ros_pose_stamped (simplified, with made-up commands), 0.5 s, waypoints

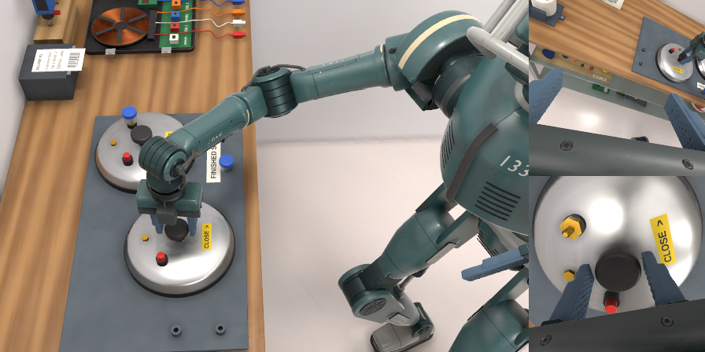R 571 -244 80, 0 0 -100, -86 51 0, 53. L 346 261 434, 66 -34 -67, -32 -93 17, 110. Base. Camera 710 434 1123, -26 -55 -80, -90 43 0
right_pose: {position: {x: 0.5714, y: -0.2445, z: 0.0802}, orientation: {x: 0.496, y: -0.868, z: -0.001, w: 0.000}}
right_gripper: {position: 0.0530}
left_pose: {position: {x: 0.3456, y: 0.2611, z: 0.4345}, orientation: {x: 0.907, y: -0.115, z: 0.380, w: 0.142}}
left_gripper: {position: 0.1100}
base: {forward: 0.0000, left: 0.0000, turn_left: 0.000}

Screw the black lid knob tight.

right_pose: {position: {x: 0.5712, y: -0.2444, z: 0.0799}, orientation: {x: 0.764, y: -0.646, z: -0.003, w: -0.003}}
base: {forward: -0.0001, left: -0.0001, turn_left: 0.000}
